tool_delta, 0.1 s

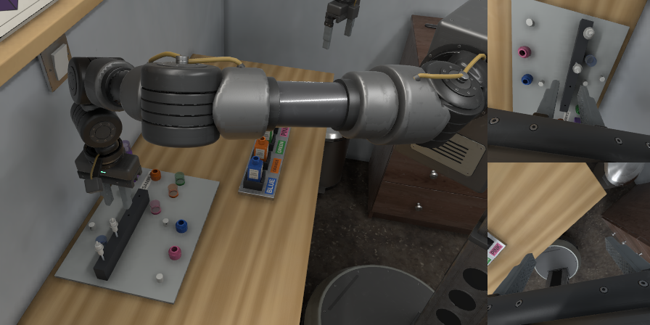R 308 611 1231, 0 100 0, 68 0 73, 110. L -243 664 590, 0 100 1, -97 0 23, 30. Base. Camera 815, 2 68 73, 100 -3 0

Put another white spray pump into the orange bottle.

R500500500 L518511508500501500501 B500500500
